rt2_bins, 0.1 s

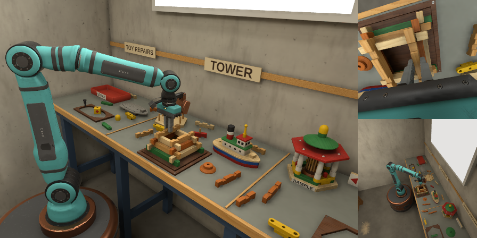R 539 -103 114, 0 0 -100, -40 91 0, 15. Base. Camera 155 -1129 636, 36 85 -40, 93 -38 4

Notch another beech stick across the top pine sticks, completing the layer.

0 128 128 127 128 128 128 195 128 128 128
